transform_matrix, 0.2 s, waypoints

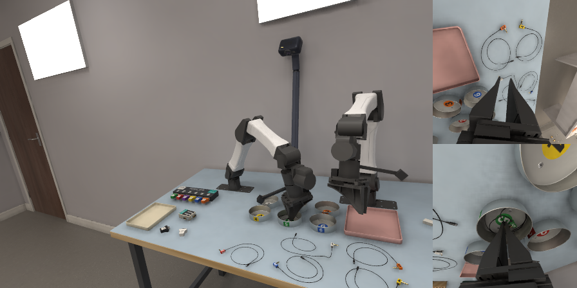R 279 49 814, -17 14 -98, -78 -63 4, 4. L 373 290 936, 30 -4 -95, 90 -33 30, 19. Camera 1146 305 1361, -82 -52 -24, -50 86 -14
right matrix: 0.606 -0.777 -0.167 0.279 -0.766 -0.628 0.141 0.049 -0.214 0.042 -0.976 0.814; gripper: 0.004
left matrix: 0.327 0.896 0.300 0.373 0.943 -0.331 -0.040 0.290 0.064 0.296 -0.953 0.936; gripper: 0.019

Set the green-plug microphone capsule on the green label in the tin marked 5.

right gripper: 0.001
left matrix: 0.318 0.899 0.300 0.373 0.946 -0.322 -0.039 0.290 0.062 0.296 -0.953 0.937
